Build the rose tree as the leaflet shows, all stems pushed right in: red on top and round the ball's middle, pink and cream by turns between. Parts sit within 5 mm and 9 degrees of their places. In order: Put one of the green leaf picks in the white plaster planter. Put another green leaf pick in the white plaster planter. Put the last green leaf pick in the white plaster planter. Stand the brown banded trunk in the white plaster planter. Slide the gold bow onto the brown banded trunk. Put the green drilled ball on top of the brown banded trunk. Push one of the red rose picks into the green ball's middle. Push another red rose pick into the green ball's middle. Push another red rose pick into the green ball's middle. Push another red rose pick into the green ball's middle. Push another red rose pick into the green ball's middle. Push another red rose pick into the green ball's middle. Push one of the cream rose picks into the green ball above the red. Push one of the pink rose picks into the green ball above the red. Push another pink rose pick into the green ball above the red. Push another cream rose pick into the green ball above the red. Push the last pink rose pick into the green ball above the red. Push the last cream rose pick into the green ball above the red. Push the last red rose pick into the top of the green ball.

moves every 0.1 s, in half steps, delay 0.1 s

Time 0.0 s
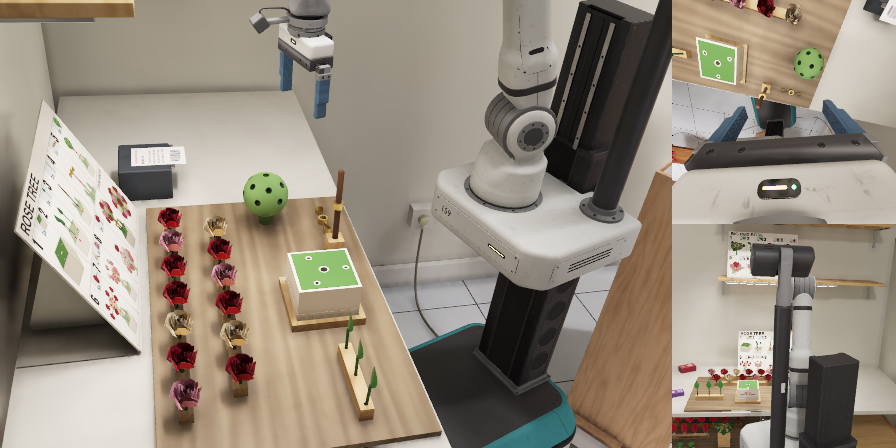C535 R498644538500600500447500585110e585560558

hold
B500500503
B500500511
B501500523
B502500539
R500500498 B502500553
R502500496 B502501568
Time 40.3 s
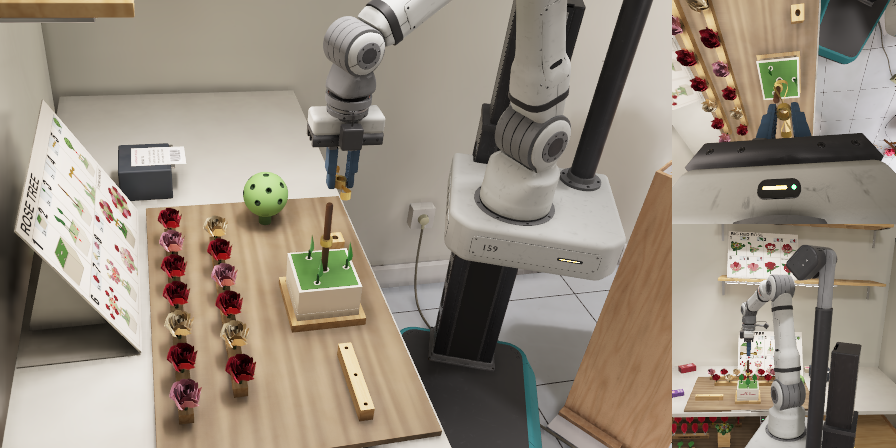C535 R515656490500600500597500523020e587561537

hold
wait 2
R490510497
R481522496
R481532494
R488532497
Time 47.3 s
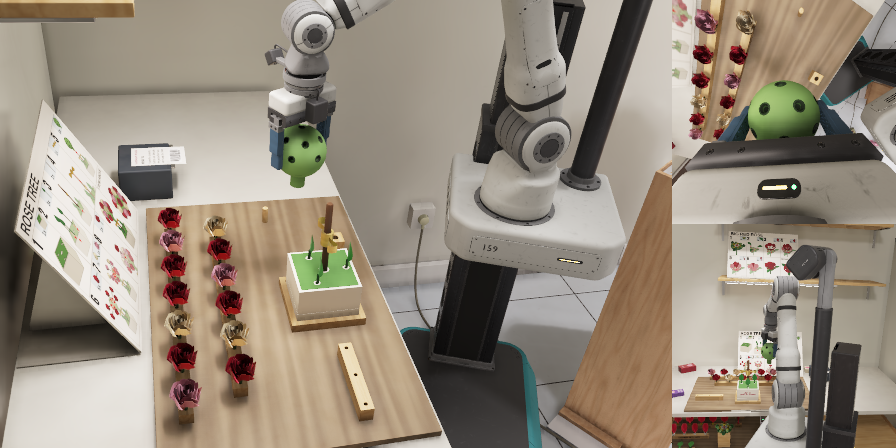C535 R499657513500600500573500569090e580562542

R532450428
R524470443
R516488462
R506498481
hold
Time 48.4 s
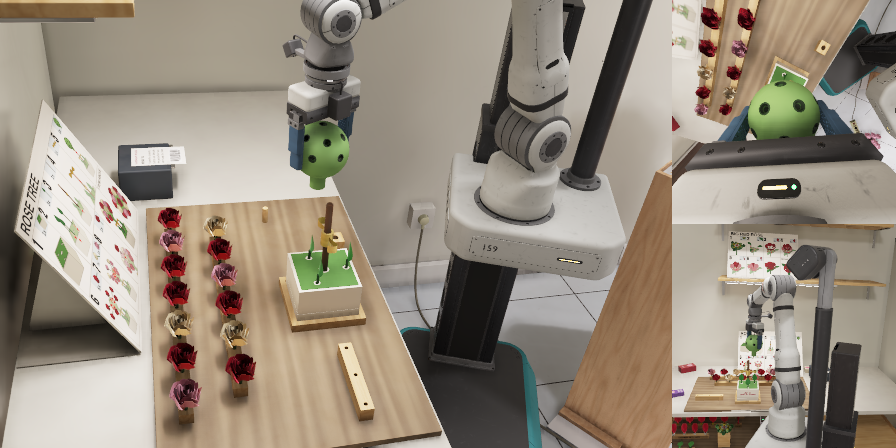C535 R507647495500600500573500569090e584561538

R521508475
R518508480
R516508484
R511508491
R505508495
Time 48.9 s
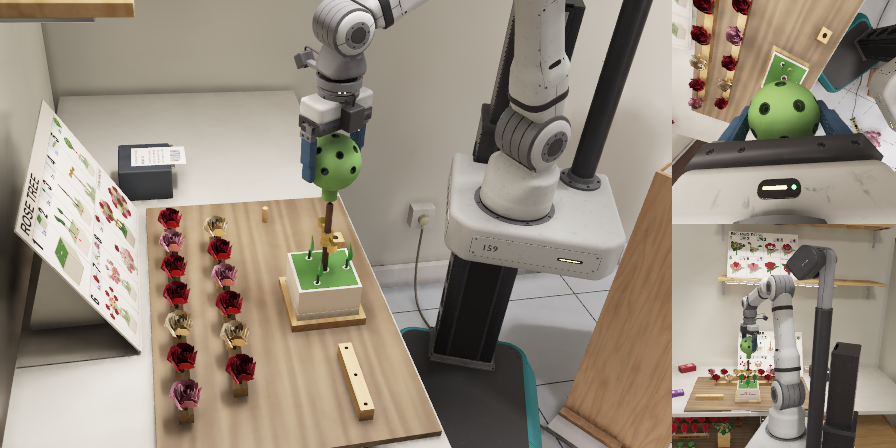C535 R512650490501600500573499569090e586561537

R500514498
R500522498
R500534500
R500544500
R500550502
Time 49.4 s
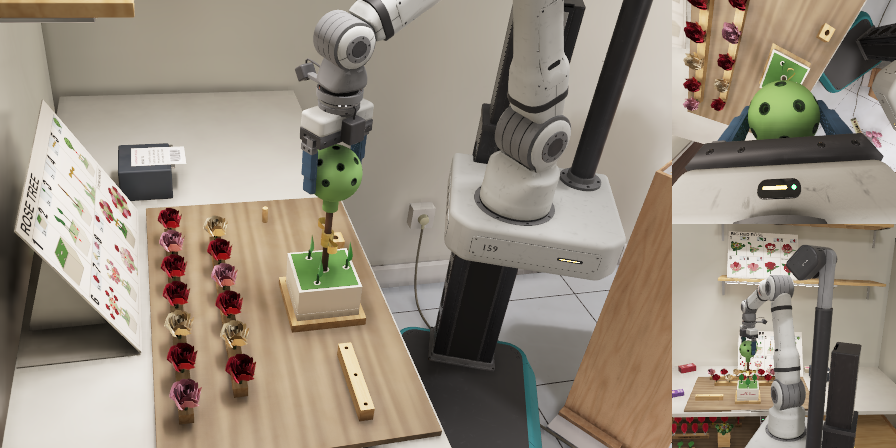C535 R512655490501600500573499569090e585562536

R500548500
R500538500
R500526500
hold
hold
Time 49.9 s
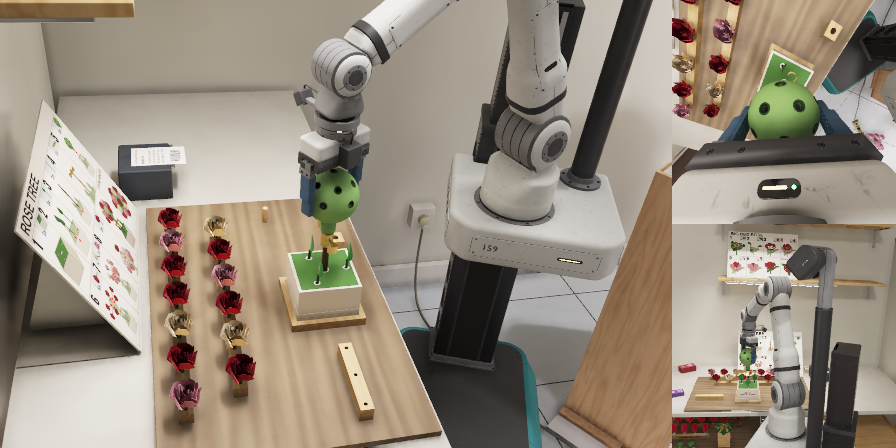C535 R512664490501600500573500569090e581563534

R500504500
hold
hold
R500504500502500498521
hold
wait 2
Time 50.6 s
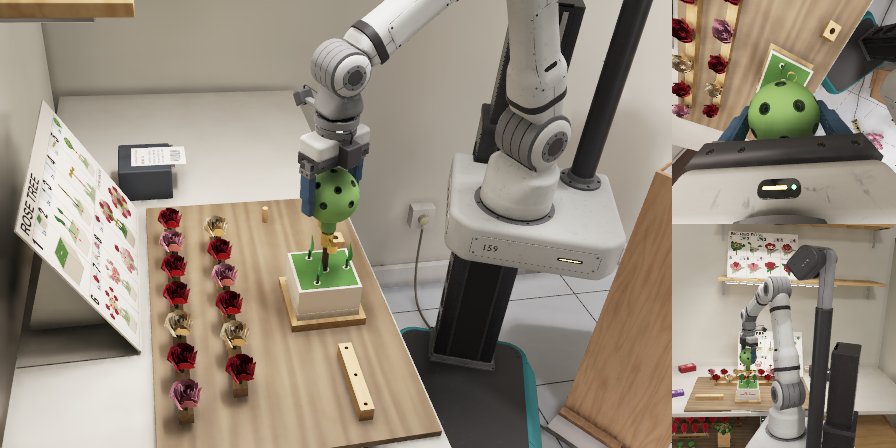C535 R512664490501600501573499569090e581563534

hold
hold
R500492500
R500478500
R503458494504500502500
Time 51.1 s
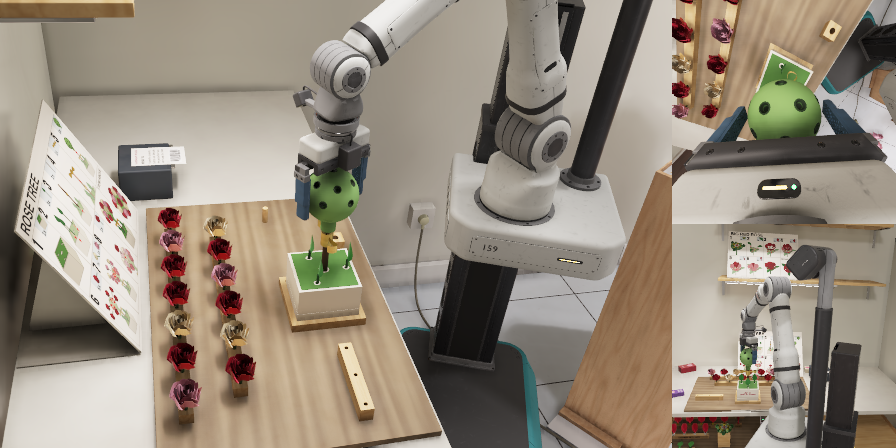C535 R512665490502600501573498569110e581563534

R508434485510500503500
R515434458517498506460
R520452427521494512460
R511486402522488518460
R494514394523482523460
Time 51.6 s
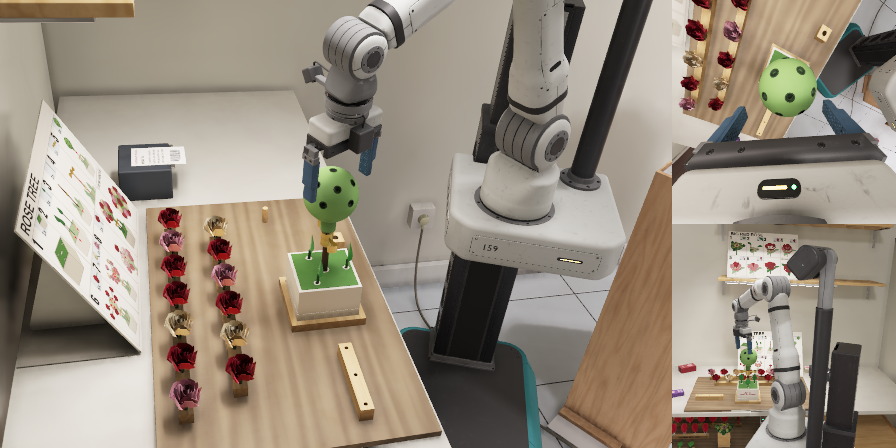C535 R515652482497599511572495569106e584563531

R474538400519478526465
R457554410517476526500
R447566422515476526500
R439574429513476529500
R436578437511476529500
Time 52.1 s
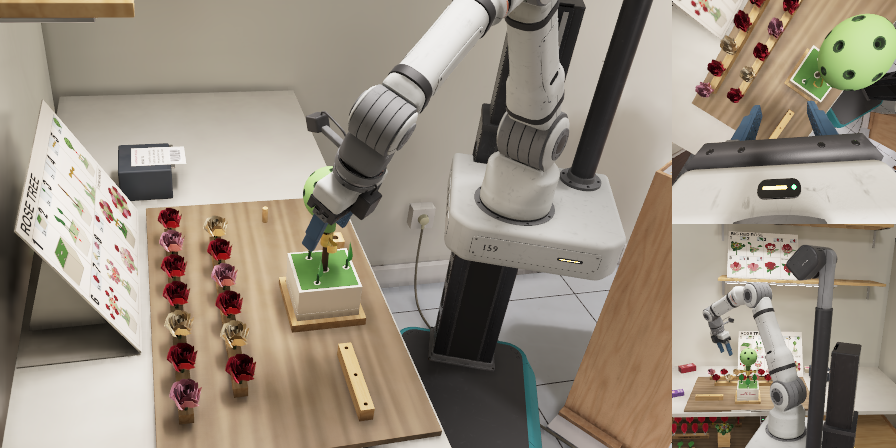C535 R508661458473593525559496580062e577572511

R435580443511476529500
R435584447509476529500
R438588449509474529500
R442590452509474529500
R448592454509476529500
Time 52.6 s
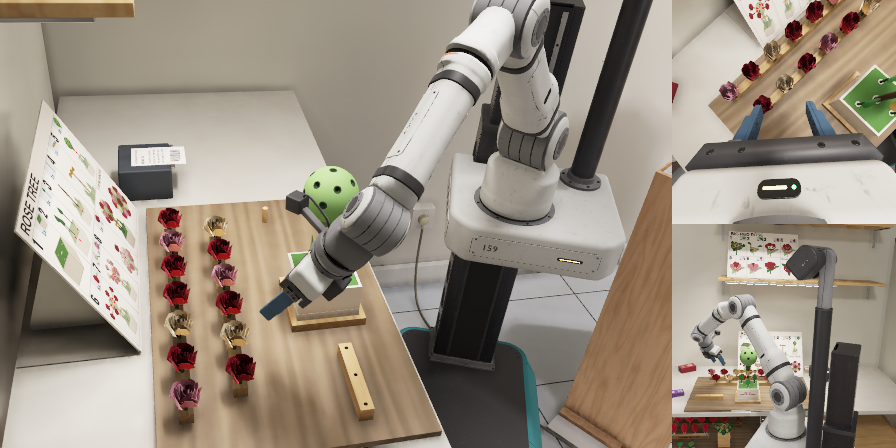C535 R491683442444579525540500592062e568590491

R456592465507480523500
R462586482504488516500
R471572497501494508500
R480552504
R488530503
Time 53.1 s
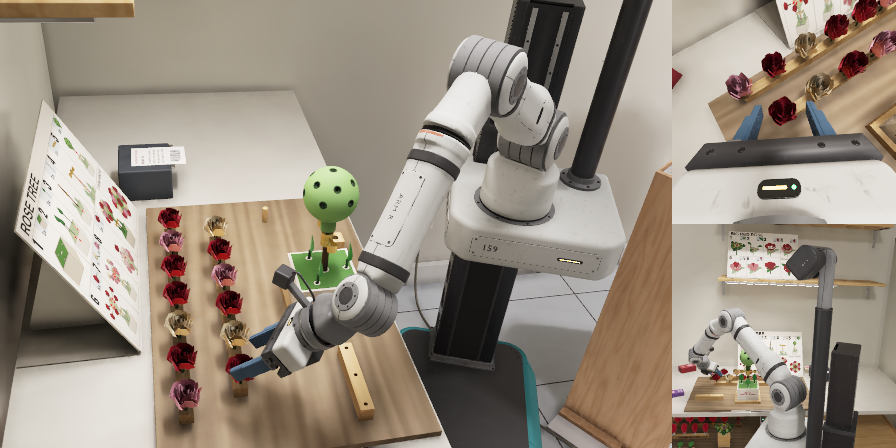C535 R482702436430569521529500596062e563603482

R494512503
hold
hold
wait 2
R500500502500500500460
R500500502500500500460
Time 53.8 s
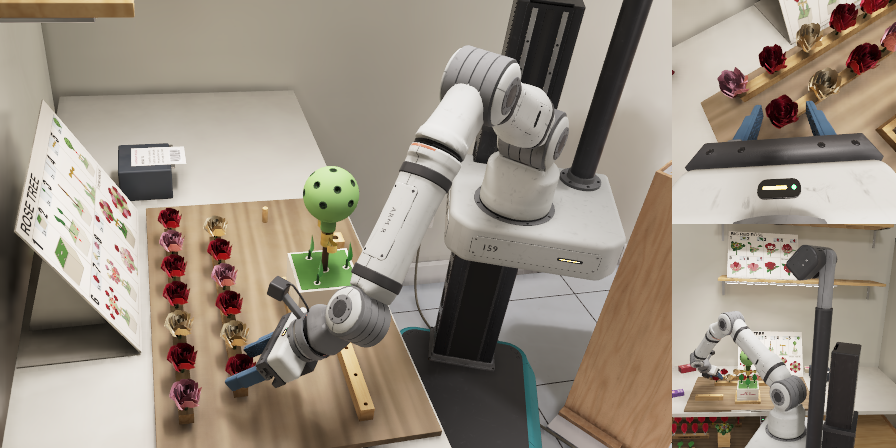C535 R480706436430568520529501596062e561605482

R500500500500500500460
R500498500500500500460
R500500500500500500460
R500500500500500500490
R500494500500500500490
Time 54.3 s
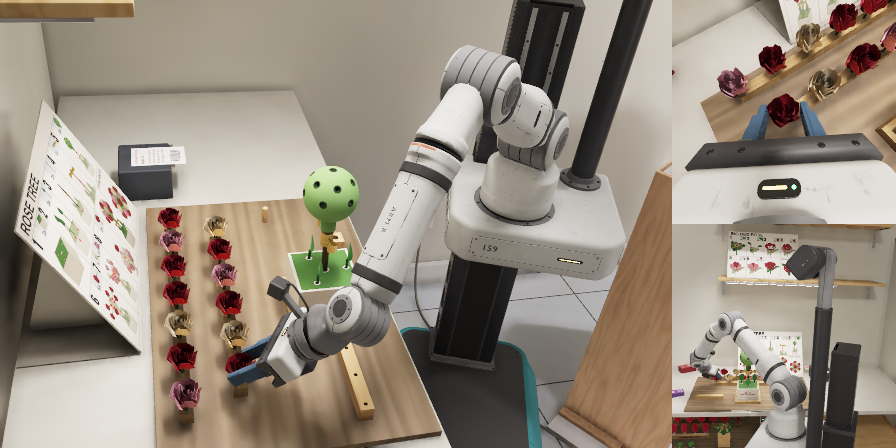C535 R480706436430568520529501596045e561605482

R500482500500500500490
R500468500
R500456500
R500456502504498496500
R502470504513492488500
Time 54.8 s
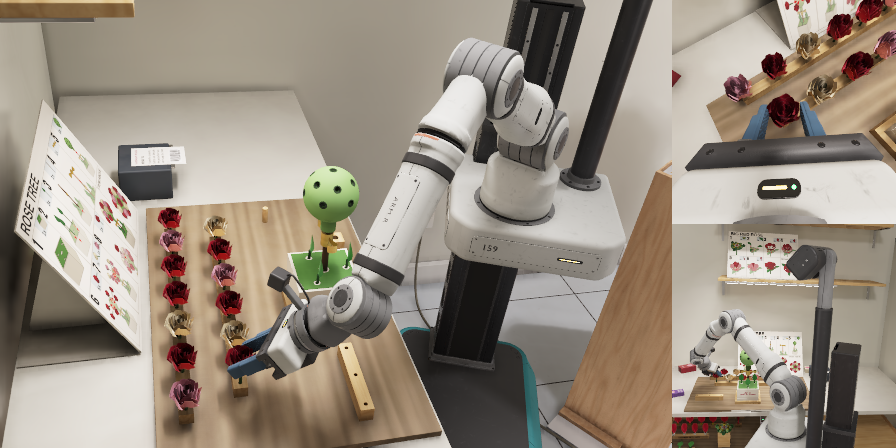C535 R480700436430568520528501596045e562601484

R505478505522488483500
R509478507526486479500
R513472509527486477500
R513466511527486477500
R516462512527486477500
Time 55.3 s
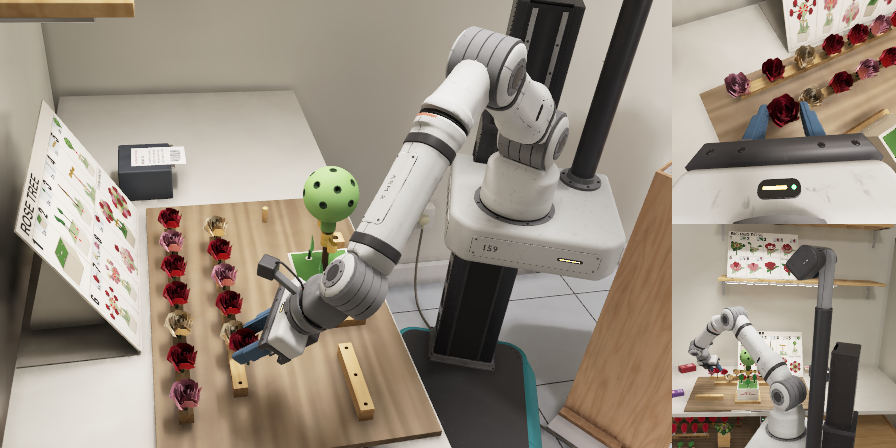C535 R482694438438574526518481596045e563599485

R518458516527486477500
R520454518528486479500
R520454520528486479500
R520452520527486477500
R523452523527486477500
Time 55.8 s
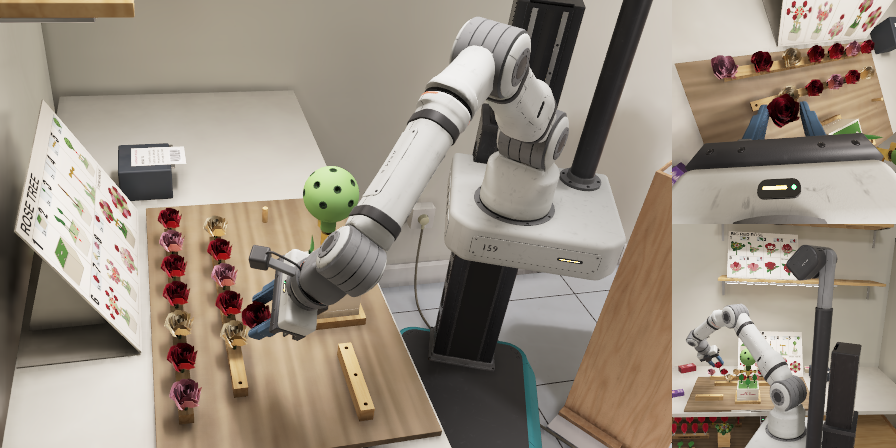C535 R487684441449577538500456590045e564596487

R523452525527486477500
R523454523527486477500
R523454525527486477500
R523456525527486477500
R523458527528484479500
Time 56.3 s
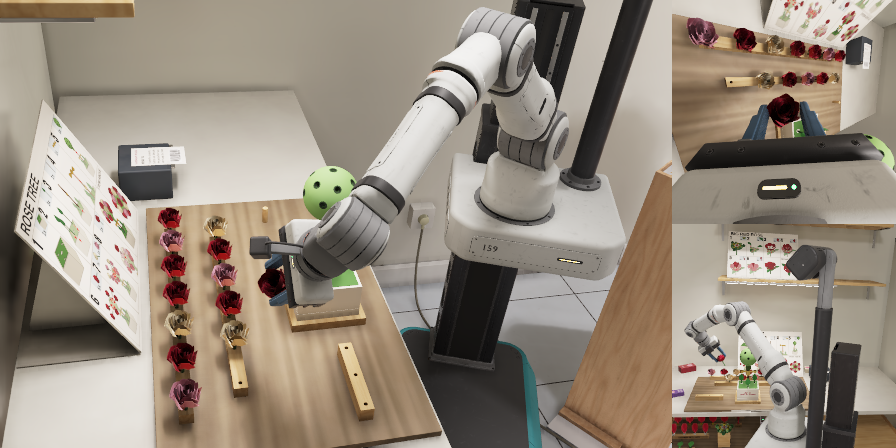C535 R492672447459576550478439576045e565593489

R523462527528484479500
R522466530527486477500
R522468530527486477500
R520472532527486477500
R520474532528486479500
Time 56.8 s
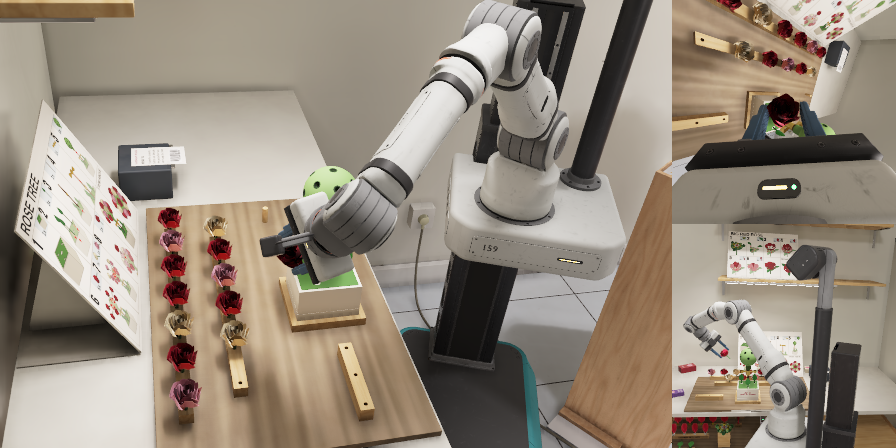C535 R498662454466571562456430556045e567591490

R518478530528486479500
R515482528526486479500
R513486523520488484500
R510490517515492488500
R505496509509496493500
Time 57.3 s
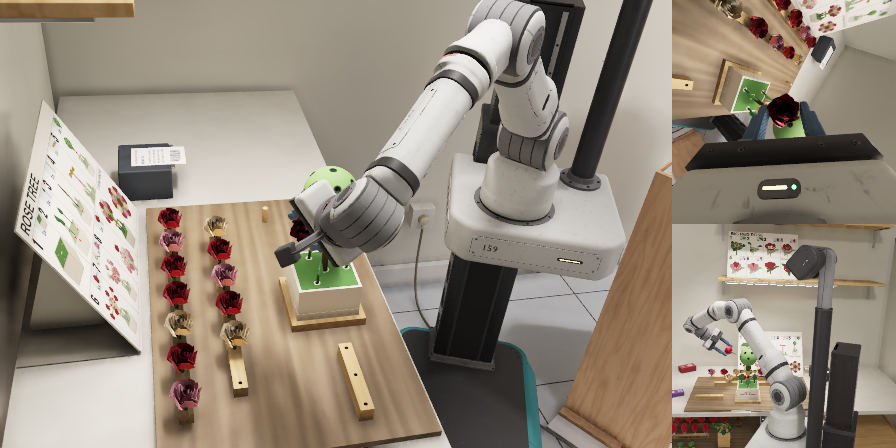C535 R502657461470561573438429534045e568589491

R502498504
hold
hold
hold
hold
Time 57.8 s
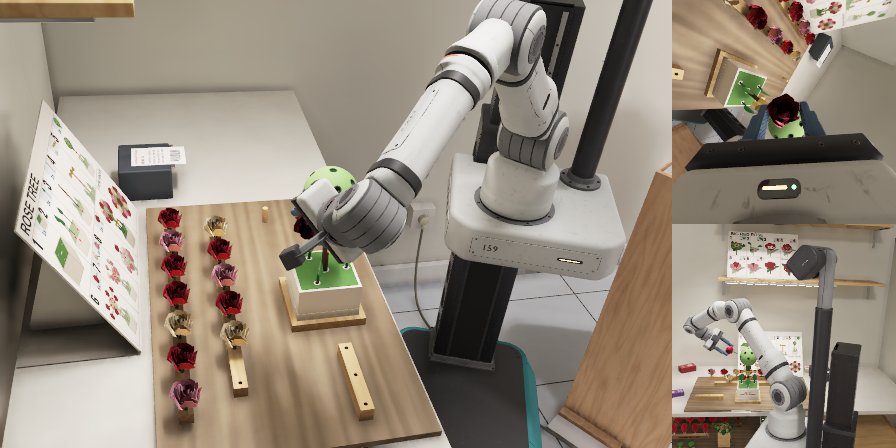C535 R503657463470559575435430530045e569589491

R503500512502498500509
R507500521504498500500
R507500525
R507502523
R507502523
R509500525498500500500
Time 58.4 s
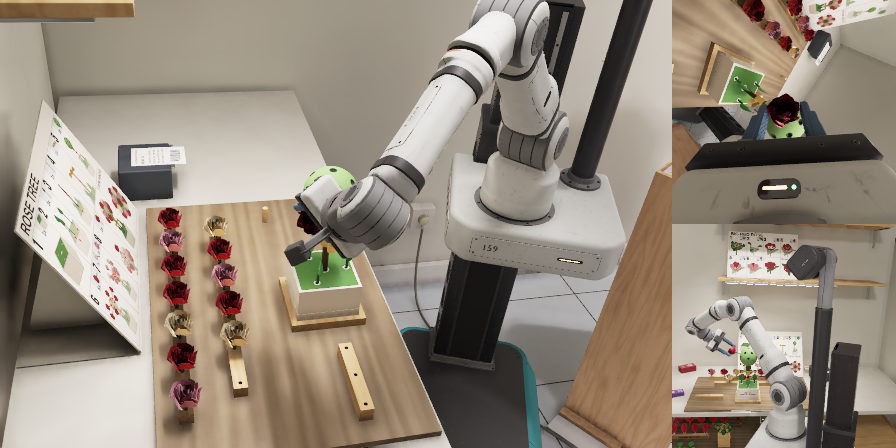C535 R504657468470558576435430528046e570586494

R510498531494500501500
R510500537492500503500
R510500535492500503500
R509502525
R506502513
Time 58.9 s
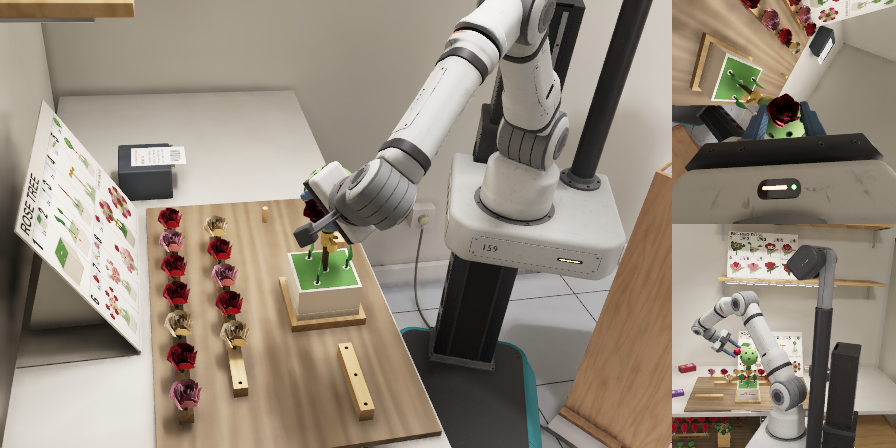C535 R507657475469561573436430531046e573580500

hold
R500500502
hold
hold
R500500502500500500525
hold
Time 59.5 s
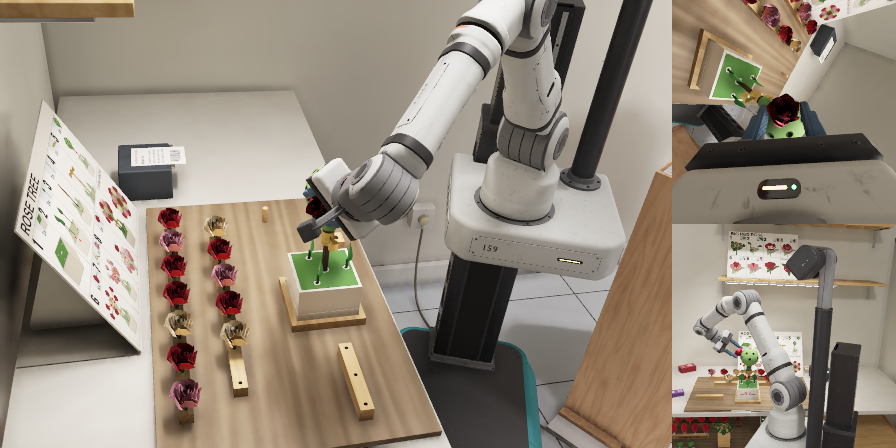C535 R507657477469561573436430531046e573579501

hold
hold
hold
hold
R501494494
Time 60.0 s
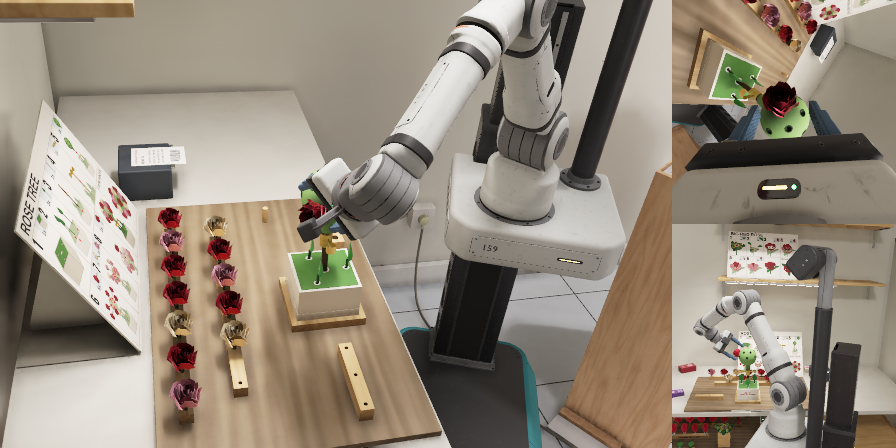C535 R507657477469561573436430531071e573579501

R506488485
R509482473496498498500
R507478461490496497500
R491490455481494496497
R464514452471492495500
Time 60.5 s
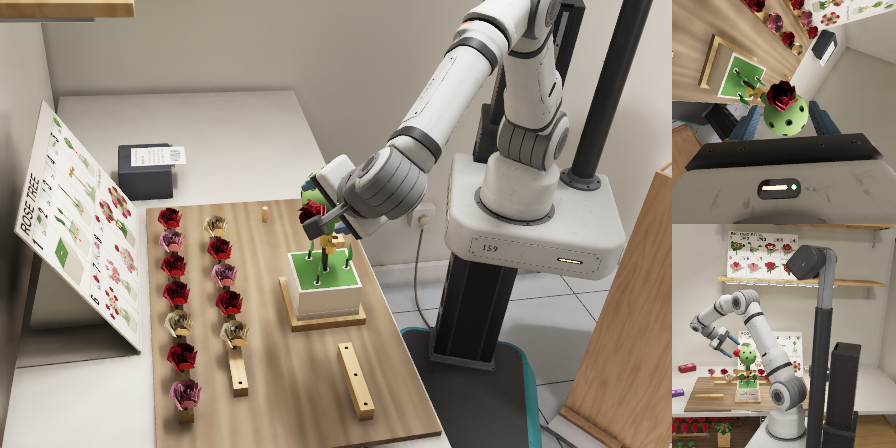C535 R508654469468566568434433534071e574579500

R438536449465490494500
R421548445461488494497
R415554444461488494500
R413558446461488494497
R416556451459490495500
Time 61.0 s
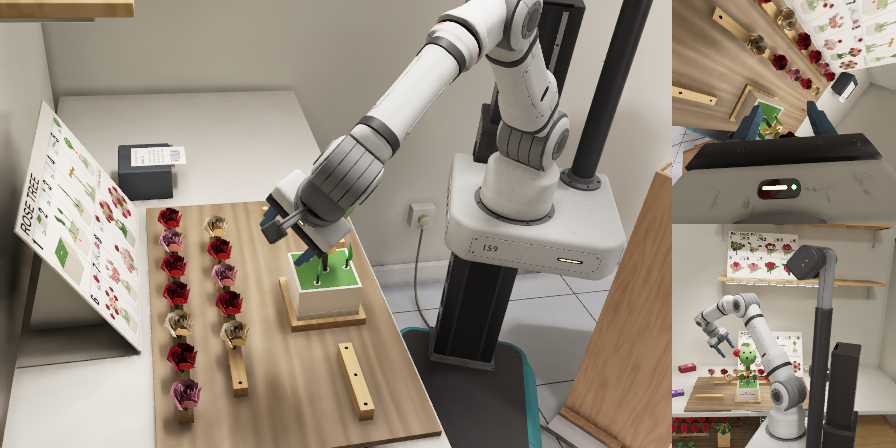C535 R490665456467585541427450546062e565585499

R422554457459490495500
R430552466459490497500
R436552471459490497500
R445550476459490497500
R452550482459490497500
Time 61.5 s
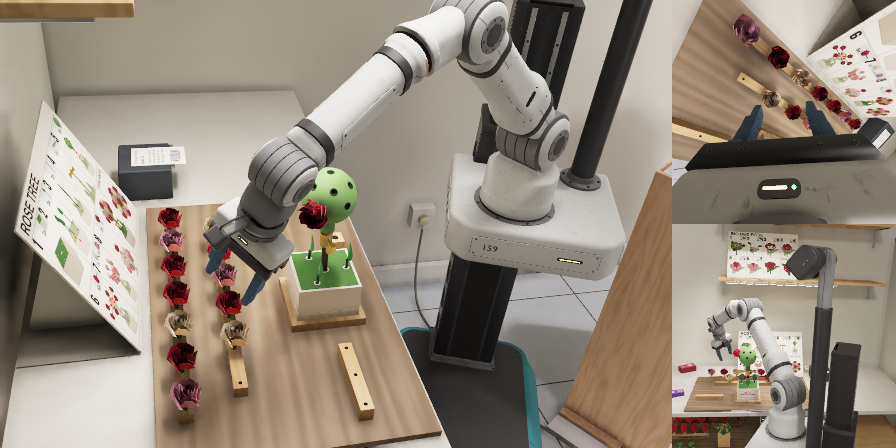C535 R473679447469595508421470554062e555590501

R456552485459490497500
R460552489459490497500
R460554489459490497500
R462558486461492496500
R464564484468494498500
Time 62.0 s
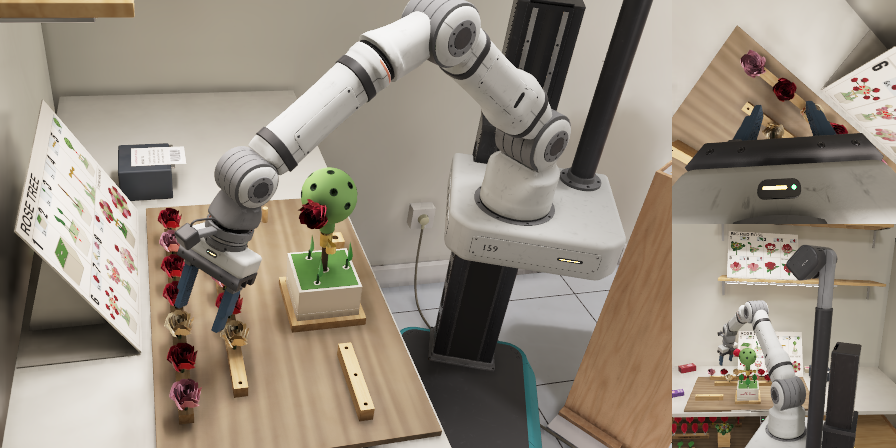C535 R464691443473593476416490554062e547593506

R472572481480496500500
R480568482490498501500
R488552485
R495530493
hold
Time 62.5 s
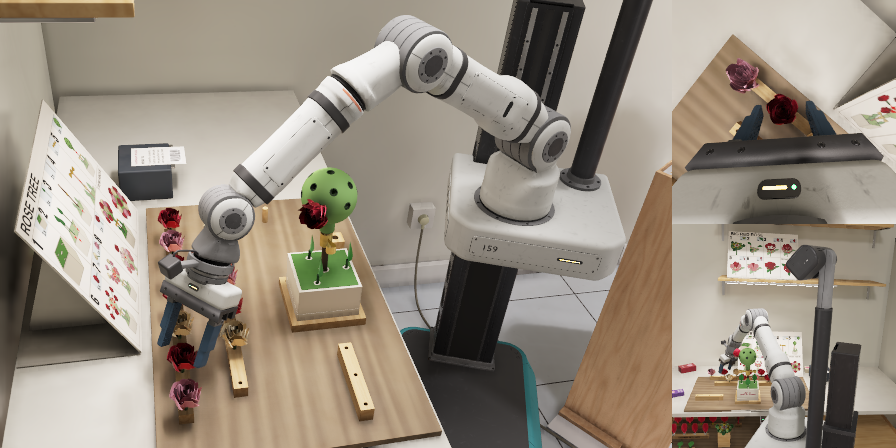C535 R458706439474590464415497553062e539605504

R500502498
R500500500
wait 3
R500500500500500500460
R500500500500500500460
R500500500500500500460
R500500500500500500460
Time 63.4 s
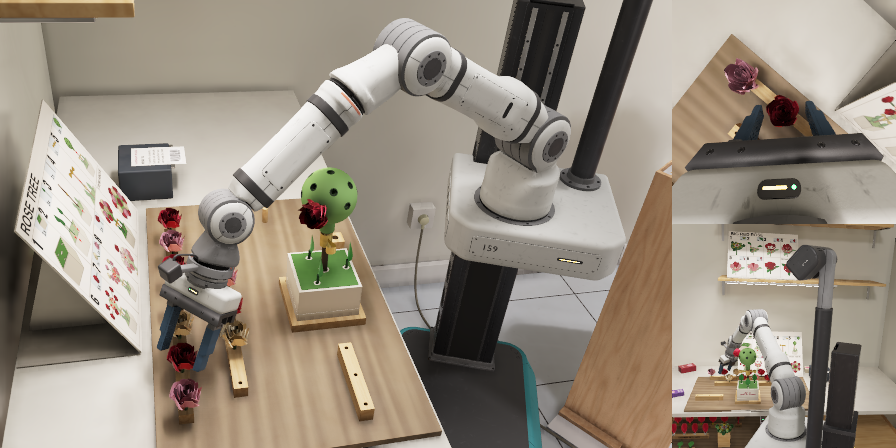C535 R458706439474590464415497553052e538605504

R500500500500500500460
R500500500500500500490
R500494500500500500490
R500482500500500500490
R500468500
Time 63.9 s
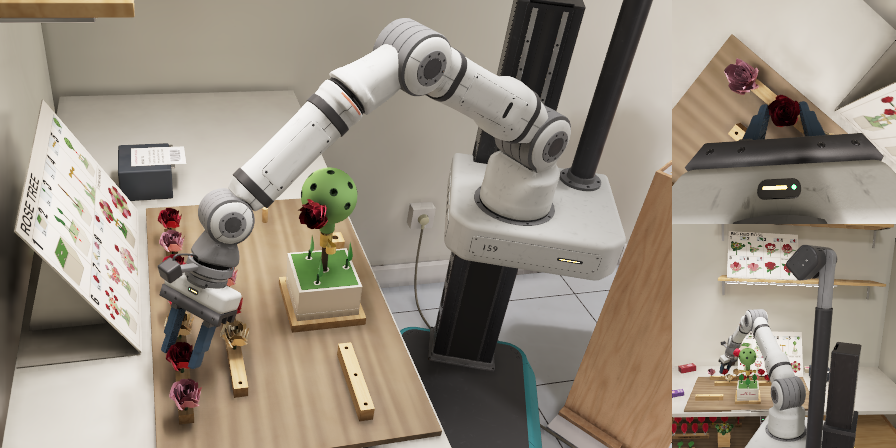C535 R458706439474590464415497553044e538605504

R500454502
R502456504495500495500
R505470507488502485500
R506482519481504476500
R508478533477504473500
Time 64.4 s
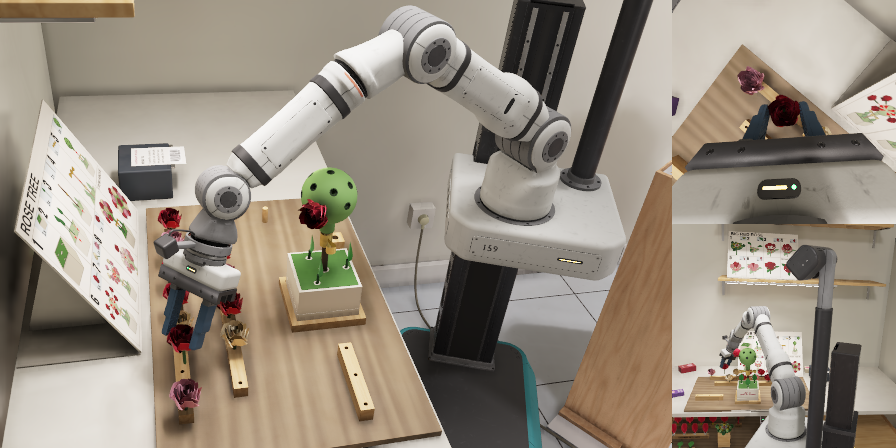C535 R459697440479589460416504553044e540601507

R512470549474504471500
R515464563474506471500
R517460573476506469500
R520456582476504469500
R521454590476504469500
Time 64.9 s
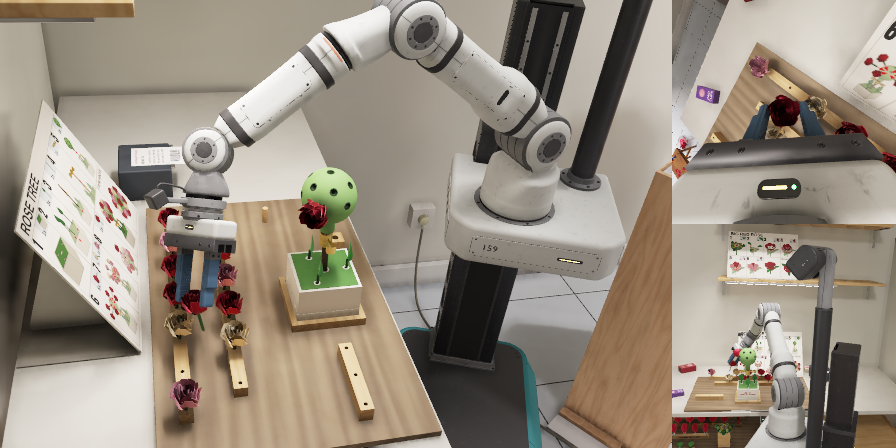C535 R463688456501580441425540552044e537595522

R523452594476504471500
R525452596476504471500
R528450597476504471500
R527452595476504469500
R531450591476504469500
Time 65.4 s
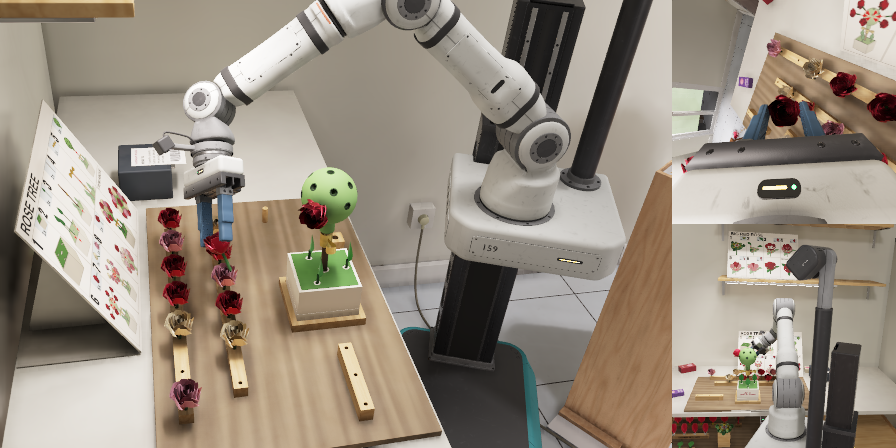C535 R468677478515566426439565545044e537590536

R532454587476504469500
R536454580476504469500
R539458574476504469500
R540460566476504469500
R543464557476504469500
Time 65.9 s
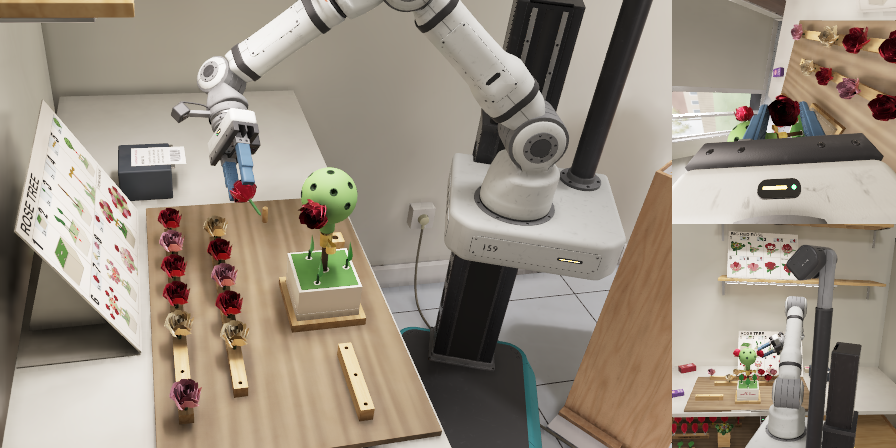C535 R478664500527541413463588530044e538587552

R548466547476502469500
R551470538476502471500
R550472530479504472500
R543480521483504478500
R532486512488502483500
